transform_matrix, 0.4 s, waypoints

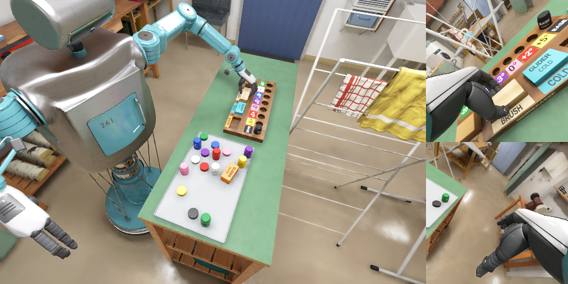R 368 -330 308, 0 0 -100, 100 0 0, 96, tips 15 -12 123, 21 106 124, 4 106 125. L 326 650 48, 2 -1 -100, -96 -29 -1, 36, tips 15 -20 124, 23 -71 125, 6 -71 125. Base. Camera 710 -257 797, -34 53 -78, 81 58 4
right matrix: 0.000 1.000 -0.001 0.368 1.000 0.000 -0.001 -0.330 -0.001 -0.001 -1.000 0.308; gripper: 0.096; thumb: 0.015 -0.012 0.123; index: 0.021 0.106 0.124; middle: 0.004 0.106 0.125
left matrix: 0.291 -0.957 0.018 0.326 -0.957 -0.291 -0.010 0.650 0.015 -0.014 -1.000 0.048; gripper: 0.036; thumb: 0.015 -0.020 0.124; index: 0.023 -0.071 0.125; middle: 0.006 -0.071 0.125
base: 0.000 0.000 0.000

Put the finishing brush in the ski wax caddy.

right matrix: 0.000 1.000 -0.001 0.369 1.000 0.000 0.000 -0.330 0.000 -0.001 -1.000 0.308
left gripper: 0.048; thumb: 0.015 -0.013 0.124; index: 0.024 -0.079 0.125; middle: 0.006 -0.079 0.125
